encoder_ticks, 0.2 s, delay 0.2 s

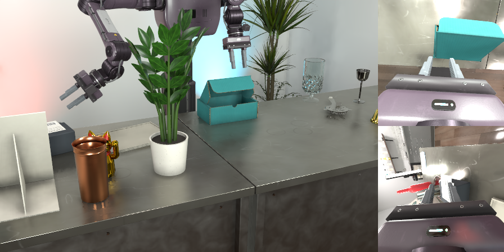R joints 97 62 -133 81 -80 -47 113, 436 -646 144, 1 -86 -50, -11 50 -86, 34. L joints 112 29 -111 127 -72 -9 4, 413 81 203, 31 -1 -95, -3 -100 0, 42. Torso joints 872. Base. Camera 1971 -788 603, -87 35 -36, 38 92 -1
3157,2757,540,2974,1138,1512,3337,34,3320,2384,786,3495,1230,1946,2092,42,872,0,0,2048

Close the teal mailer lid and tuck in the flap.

3158,2758,540,2974,1136,1513,3336,34,3352,2260,756,3324,1248,2087,2389,82,870,0,0,2048
